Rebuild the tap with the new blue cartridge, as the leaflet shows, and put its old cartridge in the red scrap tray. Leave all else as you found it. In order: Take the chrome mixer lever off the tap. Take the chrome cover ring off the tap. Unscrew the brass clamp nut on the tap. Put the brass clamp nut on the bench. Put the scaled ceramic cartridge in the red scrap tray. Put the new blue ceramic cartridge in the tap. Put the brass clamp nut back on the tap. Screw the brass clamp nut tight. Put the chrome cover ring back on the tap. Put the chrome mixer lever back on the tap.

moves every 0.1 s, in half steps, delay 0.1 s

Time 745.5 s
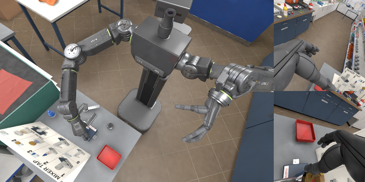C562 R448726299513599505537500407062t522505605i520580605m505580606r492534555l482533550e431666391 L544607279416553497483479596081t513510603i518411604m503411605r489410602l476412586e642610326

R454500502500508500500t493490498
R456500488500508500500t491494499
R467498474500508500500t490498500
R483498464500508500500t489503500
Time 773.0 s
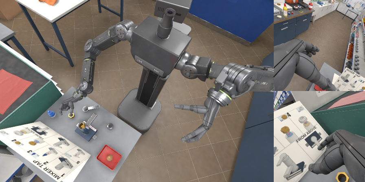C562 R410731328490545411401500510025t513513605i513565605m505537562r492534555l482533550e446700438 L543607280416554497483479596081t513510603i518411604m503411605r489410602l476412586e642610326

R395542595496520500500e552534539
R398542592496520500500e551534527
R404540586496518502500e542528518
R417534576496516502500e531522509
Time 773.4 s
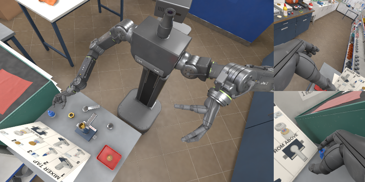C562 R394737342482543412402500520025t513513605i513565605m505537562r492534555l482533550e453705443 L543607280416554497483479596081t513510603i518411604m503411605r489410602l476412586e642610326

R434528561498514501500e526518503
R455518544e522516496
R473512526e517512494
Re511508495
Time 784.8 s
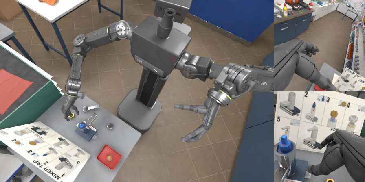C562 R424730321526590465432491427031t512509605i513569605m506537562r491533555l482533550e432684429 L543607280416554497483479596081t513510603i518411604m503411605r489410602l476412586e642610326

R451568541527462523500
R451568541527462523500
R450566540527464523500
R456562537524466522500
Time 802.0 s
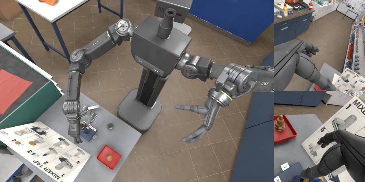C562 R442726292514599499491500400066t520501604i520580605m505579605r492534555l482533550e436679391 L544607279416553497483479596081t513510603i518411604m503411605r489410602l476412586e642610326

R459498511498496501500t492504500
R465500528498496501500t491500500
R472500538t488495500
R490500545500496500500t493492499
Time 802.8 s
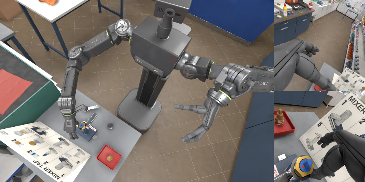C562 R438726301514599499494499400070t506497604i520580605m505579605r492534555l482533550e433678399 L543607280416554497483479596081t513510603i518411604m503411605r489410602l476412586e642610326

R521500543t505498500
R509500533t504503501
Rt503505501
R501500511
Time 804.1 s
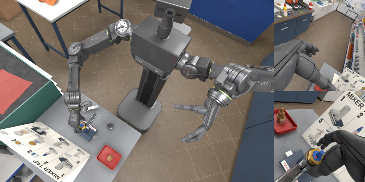C562 R441726307514599497474500403050t513508604i520571605m505571605r492534555l482533550e431679406 L543607280416554497483479596081t513510603i518411604m503411605r489410602l476412586e642610326

Rt500510499i499495500m500495499r500500499l500500499
Rt500504500i500498500m500498500r500499500l501500500
Rt500498500i500499500m500499500
Ri500501500r500500501
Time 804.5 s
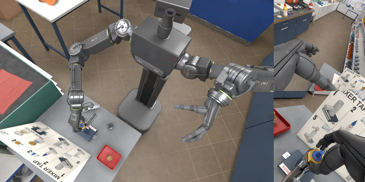C562 R441726306513599496468500405045t513511604i520569605m505569605r492533555l483533550e432680405 L543607279416554497483479596081t513510603i518411604m503411605r489410602l476412586e642610326

Rt500497500i500501500
Rt500503500i500497500m500497500
Rt500506500i500495500m500495500
Ri500495500m500495500
Rt500504500i500495500m500495500
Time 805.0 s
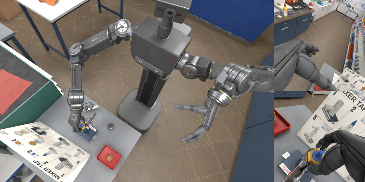C562 R441726306513599496468500405038t513514604i520565605m505565605r492534555l483533550e432680405 L543607279416554497483479596081t513510603i518411604m503411605r489410602l476412586e642610326

Rt500504500i500495500m500495500
Ri500495500m500495500
Rt500499500i500495500m500499500
Ri500498500m500500499
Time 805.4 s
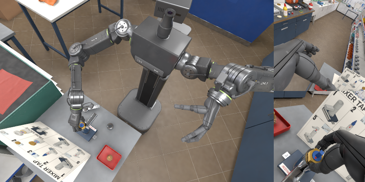C562 R441726306513599496468500405034t513515604i520559606m505563605r492534555l483533550e432680405 L543607279416554497483479596081t513510603i518411604m503411605r489410602l476412586e642610326

R502500504t500508499i500497500m500495499r500500499l500500499
Rt501517497i499493498m500492498r500500497l500500498
Rt502522495i499490497m500489497
Rm499488496r500500498l500500498
Rr500500498l500500498
Rr500500498
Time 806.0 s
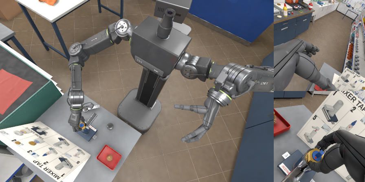C562 R441726306513599495468500405031t513517604i520559605m505563605r492534551l482533547e432680406 L543607279416554497483479596081t513510603i518411604m503411605r489410602l476412586e642610326

Rr500500498l500500498
hold
Rr500500498l500501498
R502500504500502500500
R502500504500516500500
R500500504500530500500r499501499l500501498
R500500504499544498500
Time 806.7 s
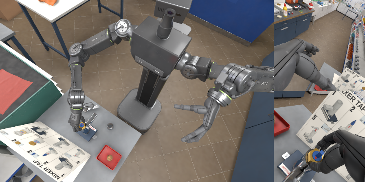C562 R441726306513599495463500407031t511517604i520559605m505563605r492534549l482534544e432681406 L543607279416554497483479596081t513510603i518411604m503411605r489410602l476412586e642610326

R500500504500550500500
R500498504500554500500t505519495m500486495r500501499
R499498503500552500500
R501498502500538500500
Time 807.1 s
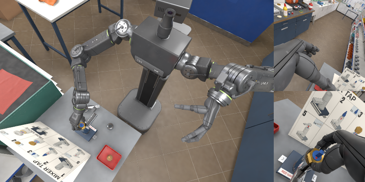C562 R440726307511599491437500422029t508518604i521558605m506563605r492535547l482535543e434684404 L543607280416554497483479596081t513510603i518411604m503411605r489410602l476412586e642610326

Rt508518496i498491498r500501499
Rt509519495m499493498
hold
Rt510519495i497489497
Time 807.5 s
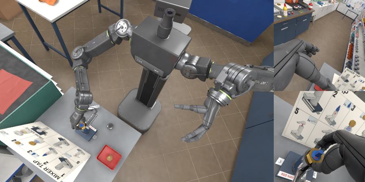C562 R440726307510599491433500426026t509519604i520559605m505558604r492536547l482535543e435685403 L543607280416554497483479596081t513510603i518411604m503411605r489410602l476412586e642610326

hold
Rt508514497i498491498m500496499
Rt503505500i500497500m500499500
Rt500499500i501500500m500501500
Rt500499500i500501500m500502500
Rt501499500i500502500m500502500
Rt501498500i500503500m500503500
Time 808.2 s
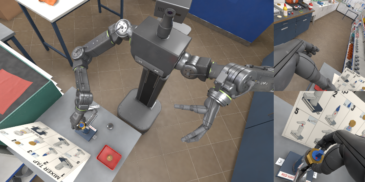C562 R441726307510599491432500426031t507516604i521560605m505560604r492536547l482535543e435685403 L543607279416554497483479596081t513510603i518411604m503411605r489410602l476412586e642610326

Rt502495500i500507500m500506501r500499501l500500501
Rt504489500i500511500m500514501l501498502
Rt504485500i499514500m501516501r500499505l500499504
Rt503489500m501511500r500499504l500499503
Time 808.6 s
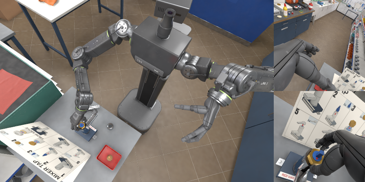C562 R441726307510599491432500426054t511506604i521572606m505573605r492535549l482533545e435685403 L543607279416554497483479596081t513510603i518411604m503411605r489410602l476412586e642610326

Rt501495500
Rm500501500r500498503l500500503
R499496503r500499503
R501480502r500500502e495488498
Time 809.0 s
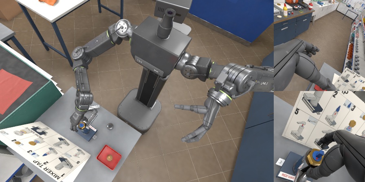C562 R441726307510599491432500426064t512501604i520577606m505578605r492533554l482533548e435685403 L543607279416554497483479596081t513510603i518411604m503411605r489410602l476412586e642610326

R501460502r500500501e490480498
R504432503500498500500r500500501l501500501e482462495
R509412505500494500500e473444495
R532410511499490498500r500501501e469432495
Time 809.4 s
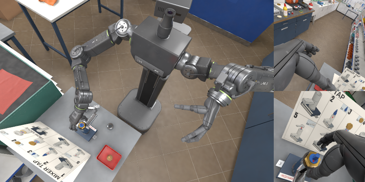C562 R441718307510599490433500426064t512501604i520577606m505577605r492533555l482533550e433680402 L543607279416554497483479596081t513510603i518411604m503411605r489410602l476412586e642610326

R560426518499484498500e471432496
R585472524498482496500e478440495
R600520527499484498500e491468491
R608558530499486498500e504502489
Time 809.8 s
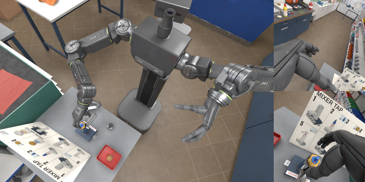C562 R454712309512599490440499420064t512501604i520577606m505577605r492534556l482533550e429671402 L543607280416554497483479596081t513510603i518411604m503411605r489410602l476412586e642610326

R608578530501486497500
R602590528500486496500
R596596525498486496500
R584606522498488496500
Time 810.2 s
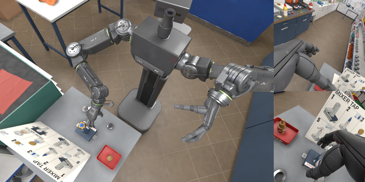C562 R468724313513599491445500416064t512501604i520577606m505577605r492534556l482533550e432677400 L543607279416554497483479596081t513510603i518411604m503411605r489410602l476412586e642610326

R571614519499488498500e533560495
R552614515499488498500e534558501
R535606512499488498500e532554507
R522588509e527546509
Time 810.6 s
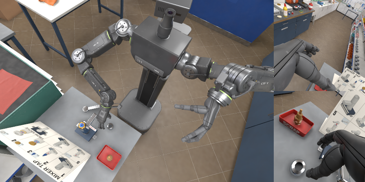C562 R478743315515599492451500413064t512501604i520577606m505577605r492534556l482533550e437686400 L543607279416554497483479596081t513510603i518411604m503411605r489410602l476412586e642610326

R512568506497494499500e520532508
R504542505e512520506
R502522504
hold
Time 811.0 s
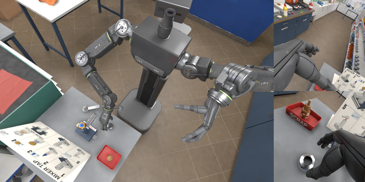C562 R479750315516598491453500412064t512501604i520577606m505577605r492534556l482533550e439690401 L543607279416554497483479596081t513510603i518411604m503411605r489410602l476412586e642610326

hold
hold
hold
R501514502
R504528500
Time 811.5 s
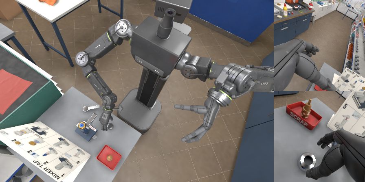C562 R479750315516598491453499412064t512501604i520577606m505577605r492534556l482533550e440691401 L543607279416554497483479596081t513510603i518411604m503411605r489410602l476412586e642610326

R507544501
R509548500
R507544501
R507538501501500502500
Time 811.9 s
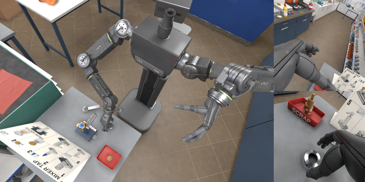C562 R480757315516598491453500412064t512501604i520577606m505577605r492534556l482533550e442694400 L543607279416554497483479596081t513510603i518411604m503411605r489410602l476412586e642610326

hold
R501512502
R499504503500500500500
hold
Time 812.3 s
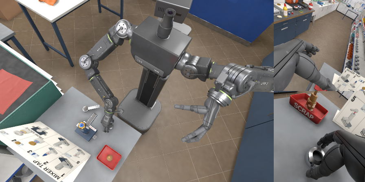C562 R480760315515599492453500412064t512501604i520577606m505577605r492534556l482533550e444695400 L543607279416554497483479596081t513510603i518411604m503411605r489410602l476412586e642610326

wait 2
Rt501506500i500496500m500495500
hold
Rt500506500i500496500m500495500
Rt500506500i500496500m500495500
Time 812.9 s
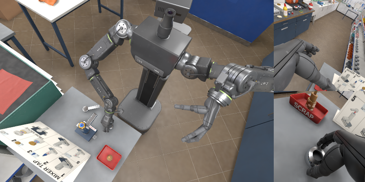C562 R480760315515598492453500412054t513507604i520573605m505573605r492534556l482533550e444695400 L543607279416554497483479596081t513510603i518411604m503411605r489410602l476412586e642610326

Rt500505500i500496500m500495500
Rt500505500i500496500m500495500
Rt500504500i500495500m500495500
Rt500499500m500501500
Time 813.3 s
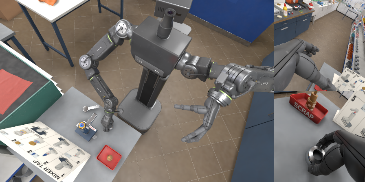C562 R480760315515598492453500412046t513510604i520569606m505568605r492534556l482533550e444695400 L543607279416554497483479596081t513510603i518411604m503411605r489410602l476412586e642610326

Rt500506500i500498500m500498500
Rt501518497i499494499m500492498r500500498l500500499
Rt502529493i499488498m500486496l500500498
Rt503530492i499485498m500485496r500500497
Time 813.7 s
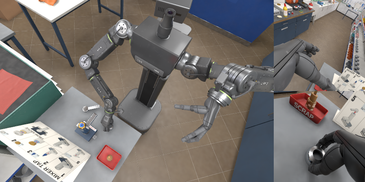C562 R480760315515598492453500412043t513513604i520568605m505568605r492534554l482533548e444695400 L543607279416554497483479596081t513510603i518411604m503411605r489410602l476412586e642610326

Rt502530492i499483497m500484496l500500498
Rr500500498l500500498
Rm499484496r500500498
Rr500500498l501500498
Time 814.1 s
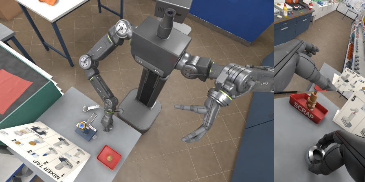C562 R480760315515598492453500412042t512512604i521567605m505567605r492534551l482533546e444695400 L543607279416554497483479596081t513510603i518411604m503411605r489410602l476412586e642610326

hold
Rt503531491r500500498l500501498
hold
R501490502
R501476502r500501498l500501499
R496452502e482476495
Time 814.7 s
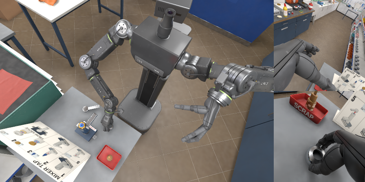C562 R480759315515599492453500412042t512512604i521568605m505567605r492534548l482535544e444695400 L543607279416554497483479596081t513510603i518411604m503411605r489410602l476412586e642610326

R491426500
R479404497
R462386494t504531491i498484497r499501499l500500499
R442380490
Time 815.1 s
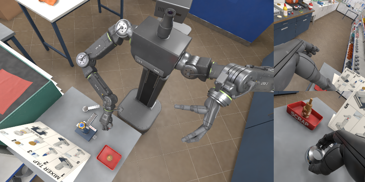C562 R477744314515598491453500412042t513512604i520568605m505567605r492535547l482535543e439689400 L543607279416553497483479596081t513510603i518411604m503411605r489410602l476412586e642610326

R428378488e452426510
R417380485e454422511
R413382484e457422512
R412384483
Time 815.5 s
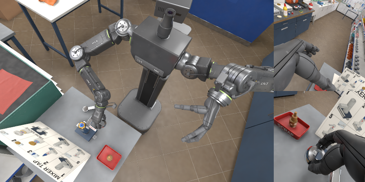C562 R466729312515598492453500412042t514512604i520568605m505567605r491535547l482535542e432678402 L543607279416553497483479596081t513510603i518411604m503411605r489410602l476412586e642610326

R410382484
R407386483
R402394481
R407430483
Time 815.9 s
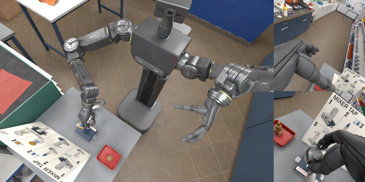C562 R452711309515598492453500412042t514512604i520568605m505567605r491535547l482535542e427668404 L543607279416554497483479596081t513510603i518411604m503411605r489410602l476412586e642610326

R422486486
R446530490
R467550496t501531491r500501500
R485546501
